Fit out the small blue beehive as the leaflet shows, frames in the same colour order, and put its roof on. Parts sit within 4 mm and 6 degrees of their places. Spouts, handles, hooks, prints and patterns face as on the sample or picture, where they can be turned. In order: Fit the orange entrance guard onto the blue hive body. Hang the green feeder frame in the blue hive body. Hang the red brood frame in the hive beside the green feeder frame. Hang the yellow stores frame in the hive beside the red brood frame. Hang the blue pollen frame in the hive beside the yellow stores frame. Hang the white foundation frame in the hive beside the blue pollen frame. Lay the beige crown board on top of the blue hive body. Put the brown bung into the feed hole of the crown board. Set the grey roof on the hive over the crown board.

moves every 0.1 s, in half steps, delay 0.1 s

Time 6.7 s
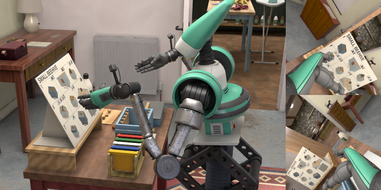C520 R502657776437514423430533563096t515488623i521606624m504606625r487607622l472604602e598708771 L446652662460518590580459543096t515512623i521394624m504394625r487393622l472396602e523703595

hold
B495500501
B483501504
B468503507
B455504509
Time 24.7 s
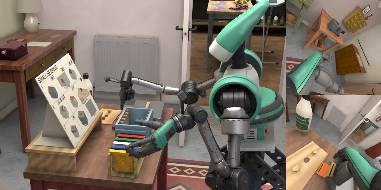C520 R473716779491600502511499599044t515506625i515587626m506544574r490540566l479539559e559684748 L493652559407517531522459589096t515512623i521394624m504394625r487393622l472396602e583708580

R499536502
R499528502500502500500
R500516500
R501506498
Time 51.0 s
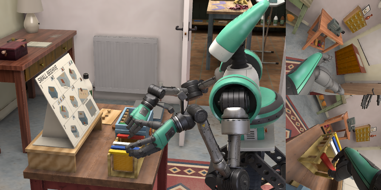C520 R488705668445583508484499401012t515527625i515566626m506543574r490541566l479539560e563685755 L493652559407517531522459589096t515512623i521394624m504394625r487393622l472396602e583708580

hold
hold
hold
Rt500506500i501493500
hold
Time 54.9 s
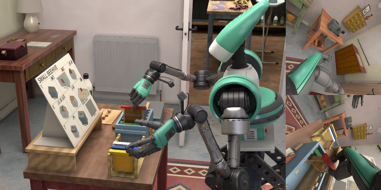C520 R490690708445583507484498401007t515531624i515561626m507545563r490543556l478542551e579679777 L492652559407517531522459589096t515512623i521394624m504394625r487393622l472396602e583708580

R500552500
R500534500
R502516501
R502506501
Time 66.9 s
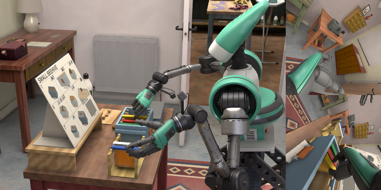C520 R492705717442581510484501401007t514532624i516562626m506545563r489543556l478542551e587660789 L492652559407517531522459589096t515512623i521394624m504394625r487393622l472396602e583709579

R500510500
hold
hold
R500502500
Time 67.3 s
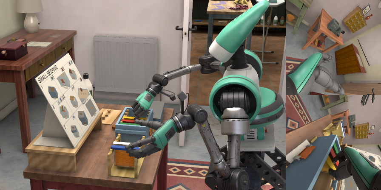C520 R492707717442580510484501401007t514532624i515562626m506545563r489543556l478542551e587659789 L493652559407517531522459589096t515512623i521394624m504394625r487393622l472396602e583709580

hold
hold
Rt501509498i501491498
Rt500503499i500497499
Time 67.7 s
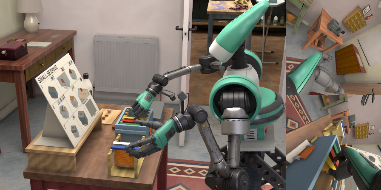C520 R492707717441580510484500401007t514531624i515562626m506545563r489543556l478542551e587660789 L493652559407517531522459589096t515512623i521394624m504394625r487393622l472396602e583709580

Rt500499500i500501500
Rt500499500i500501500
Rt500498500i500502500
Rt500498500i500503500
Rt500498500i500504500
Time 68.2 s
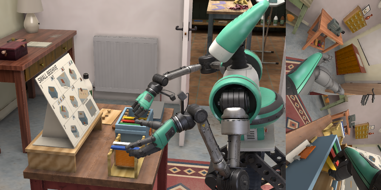C520 R492707717442581510484500401010t514529624i515563626m506545563r489543556l478542551e587660789 L493652559407517531522459589096t515512623i521394624m504394625r487393622l472396602e583709580

hold
Rt501500500i499505500
hold
R501498498t500501500i499505501
R499480497i500506501
R500460493
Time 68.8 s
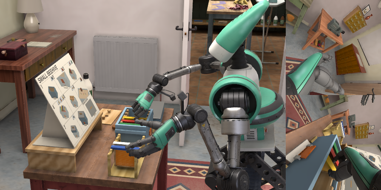C520 R492707717442581510484501401012t514528624i515564625m506545563r489543556l478542551e587660789 L493652559407517531522459589096t515512623i521394624m504394625r487393622l472396602e583709580

R499456480i500502500m500500502r500499501l500499501
R496464462t501500500i500499500m500499505r500499502
R491478432i500497500m500500506r500498506l501498505
R487488409m500499504r500499504l501499504
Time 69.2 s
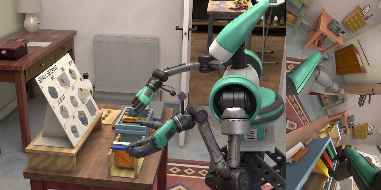C520 R492699713442581510484501401013t514528624i515569626m506545565r490543556l478541551e584658788 L493652559407517531522459589096t515512623i521394624m504394625r487393622l472396602e583709580

R487496394497500501500m500500502r500499507l501499506
R488496390t500499500m500500502r500499505e429508445
R489498388m500500502l501499504
R487496387m500500502
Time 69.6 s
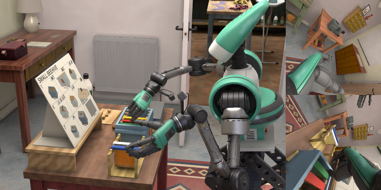C520 R489697688442581509484500401012t515528624i515567626m507544569r490541565l478540558e565660775 L492652559407517531522459589096t515512623i521394624m504394625r487393622l472396602e583708580

R487498387m500500502r500500501
R489498388m500500502
R489498388m500500502
R488498390m500500502e455500411
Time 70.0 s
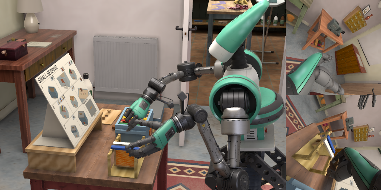C520 R486697663442581509484500401013t515527624i515566626m507544572r490540566l479539560e552663756 L492652559407517531522459589096t515512623i521394624m504394625r487393622l472396602e583709580

R488504400e464498415
R490510415499498502500m500500502e476504427
R494518446e488510452
R497524475e498512477
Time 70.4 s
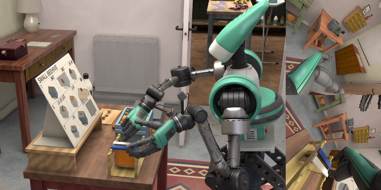C520 R485698645442581509484500401013t515527624i515566626m507544573r490540566l479539560e547662742 L492652559407517531522459589096t515512623i521394624m504394625r487393622l472396602e583708580

R500516493
R500508500
hold
R500502500
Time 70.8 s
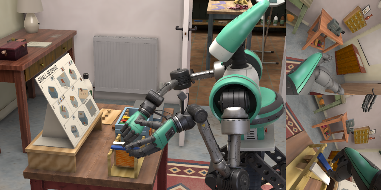C520 R484701641442581509484499401013t515527624i515566626m507544574r490540566l479539560e547664739 L493652559407517531522459589096t515512623i521394624m504394625r487393622l472396602e583708580

hold
hold
hold
R502510501
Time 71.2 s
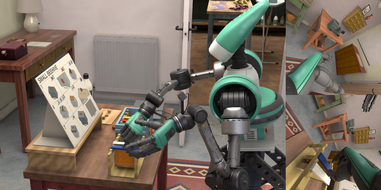C520 R484702641441581509485499401013t515527624i515566626m507544574r490540566l479539560e547664739 L493652559407517531522459589096t515512623i521394624m504394625r487393622l472396602e583708580

R502520504
R501522503
R500518500
R500514500
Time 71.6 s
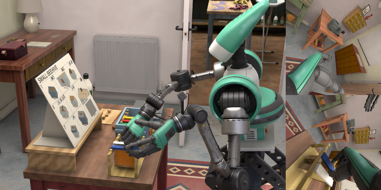C520 R484705641441581508485499401011t514529624i515566626m507544574r490540566l479539560e547666739 L493652559407517531522459589096t515512623i521394624m504394625r487393622l472396602e583708580

hold
R501502503t502498501
Rt502497501
Rt502500501i500495500
Rt501503501i500493500
Rt501504500i500493499
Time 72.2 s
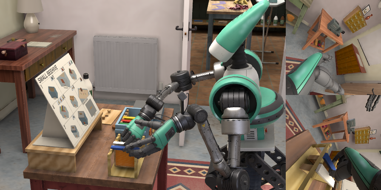C520 R485706641441581509485499401009t514530624i515565626m507544574r490540566l479539560e547667739 L493652559407517531522459589096t515512623i521394624m504394625r487393622l472396602e583708580

Rt501501500i500496499
Rt501506498i501492497m500500499r500500499l500500499
Rt502510497i502488496m500500497r500500497l500500497
R500496500t502511497i502487496l501500497
R500474500t502509497i502489497m500500497r500500497
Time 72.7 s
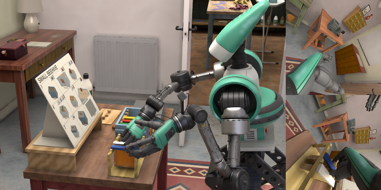C520 R484707641441581509484499401006t514532624i515562626m507544573r490540564l479539558e547667739 L492652559407517531522459589096t515512623i521394624m504394625r487393622l472396602e583708580

R500448500499500502500t501505498i501493498m500500497r500500497l501501497
R500424500i501494499m500500497
R500412500m500500497r500500497
R501404498t501508498i501493498m500500497r500501498l500501498
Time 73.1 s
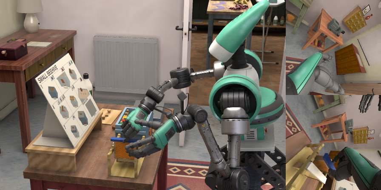C520 R484695641441580508485499401007t515531624i515562626m507544569r490540561l479540555e546663740 L492652559407517531522459589096t515512623i521394624m504394625r487393622l472396602e583708580

R501404503i501491497m500500497r500501498e491448499
R502406511t500510498i501490497m500500497r500501498l500501498e494448506
R503406521t500511497m500500497r500501498
R505410537t501512497i502489497m500500497r500501498l500501498
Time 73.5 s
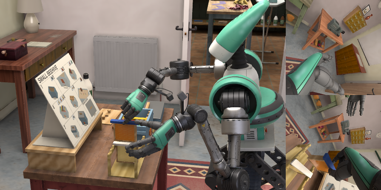C520 R485674643441580508485499401007t515531624i515561626m507544566r490541558l479541553e545652740 L492652559407517531522459589096t515512623i521394624m504394625r487393622l472396602e583708580

R506418554i502488496
R509438575r500501498
R510458592
R512484603501500498500
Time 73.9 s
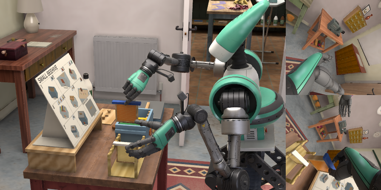C520 R486659656441580508485499401006t515531624i516561626m507544563r490542556l478542551e547646748 L492652559407517531522459589096t515512623i521394624m504394625r487393622l472396602e583708580

R513504609
R512516610e553518584
R512520610e560516581
R515522610
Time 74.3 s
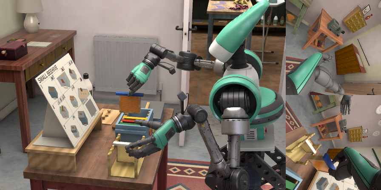C520 R488660680441580508485499401006t515531624i516561626m507544563r490543556l478542551e556649766 L492652559407517531522459589096t515512623i521394624m504394625r487393622l472396602e583708580

R515524610
R513524609
R512526603
R512530596
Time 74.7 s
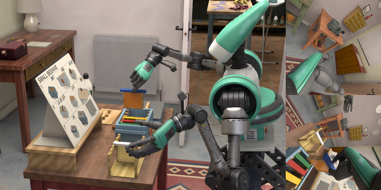C520 R491665703441580508485499401006t515531624i516561626m507544563r490543556l478542551e571653781 L493652559407517531522459589096t515512623i521394624m504394625r487393622l472396602e583709580

R512534589501500498500
R510542578
R508546565
R505544541e536504514
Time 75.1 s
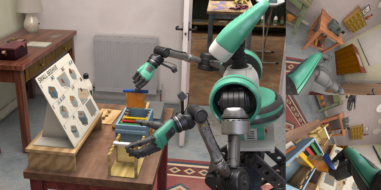C520 R493673721441580508485499401006t515531624i516561626m507544563r490543556l478542551e585657789 L493652559407517531522459589096t515512623i521394624m504394625r487393622l472396602e583709580

R501536520
R500524507
R501512503
hold
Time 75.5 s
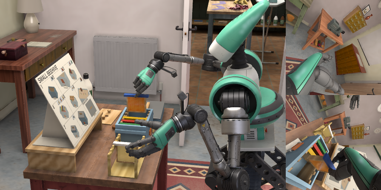C520 R493680726441580508485499401006t515531624i516561626m507544563r490543556l478542551e591658791 L493652559407517531522459589096t515512623i521394624m504394625r487393622l472396602e583708580

hold
hold
R502514501
R502532501
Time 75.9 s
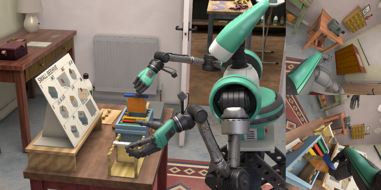C520 R494680726441580508485499401006t515531624i516561626m507544563r490543556l478542551e591658791 L493652559407517531522459589096t515512623i521394624m504394625r487393622l472396602e583708580

R502548501499500502500
R500558500
R500566500
R500566500
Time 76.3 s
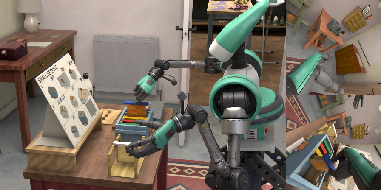C520 R494691726441580508485499401006t515531624i516561626m507544563r490543556l478542551e593661791 L493652559407517531522459589096t515512623i521394624m504394625r487393622l472396602e583708580

R500552500t500510497i501491497
R500534500t500506498i501494498
R502516501i501495499m500500501r500500502l500499501
R502506501t500505499m499500502l501499502
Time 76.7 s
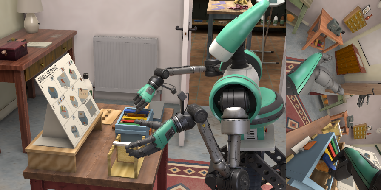C520 R494702726441580508485498401007t514531624i516562626m507544563r490543556l478542551e595665791 L492652559407517531522459589096t515512623i521394624m504394625r487393622l472396602e583708580

R500502500t500507498i501493498
Rt500508498i501492497
Rt501509498i501491497l500501500
Rt501510497i501490497m500500499r499500499l500501499
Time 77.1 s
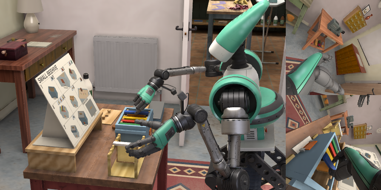C520 R493702726441580508485498401007t514531624i516562625m506544565r490543558l479541553e595665790 L492652559407517531522459589096t515512623i521394624m504394625r487393622l472396602e583708580

Rt501511497i501489497
Rt502512497i502488497m500501498r500501498l500500499
hold
R501506498499502502500
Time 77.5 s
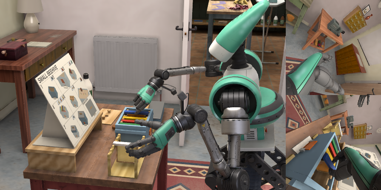C520 R494702726441580508485498401006t514532624i516562626m506545563r490543557l478542551e595665790 L493652559407517531522459589096t515512623i521394624m504394625r487393622l472396602e583708580

R503514499498502503500
R503518499498502503500
R500518500
R500512500
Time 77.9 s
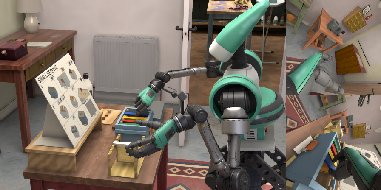C520 R494705726439579508483497401007t514532624i516562626m506545563r490543556l478541551e596666791 L493652559407517531522459589096t515512623i521394624m504394625r487393622l472396602e583708580

hold
hold
R500500500
hold
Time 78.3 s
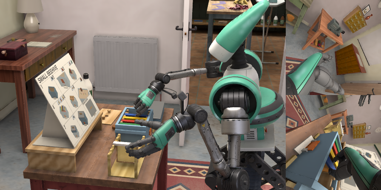C520 R494706726439579508483497401007t514532624i516562626m506545563r490543556l478541551e596667790 L493652559407517531522459589096t515512623i521394624m504394625r487393622l472396602e583708580

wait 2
Rt500506498i500494498
Rt500501500i500500501
Rt500499500i500501500
Rt500498500i500501500
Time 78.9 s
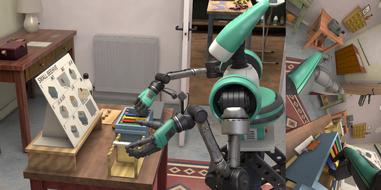C520 R494706726439579508483497401008t514531624i516563627m506545563r490543556l478541551e596667790 L493652559407517531522459589096t515512623i521394624m504394625r487393622l472396602e583708580

Rt500498500i500502499
Rt500498500i500503500
Rt500498500i500504500
Rt500499500
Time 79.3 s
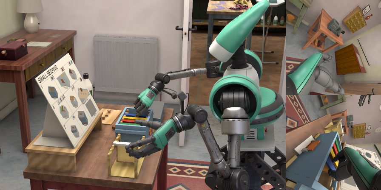C520 R494706726439579508483497401011t514528624i516564626m506545563r490543556l478541551e596667790 L493652559407517531522459589096t515512623i521394624m504394625r487393622l472396602e583708580

hold
Ri499504500
R501490498
R501472498i499505500
R499462494
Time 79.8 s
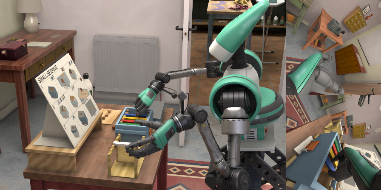C520 R494705726439579508483497401013t514528624i515567625m506545563r490543556l478541551e596667791 L493652559407517531522459589096t515512623i521394624m504394625r487393622l472396602e583708580

R498462484i500501500m500499503r500498502l500499501
R495470463t501500500i500498500m500498507r500499503l501497503e473492494
R492480435i500497500m500498507r500498507l501498505
R490490415501498498500m500498505r500500505
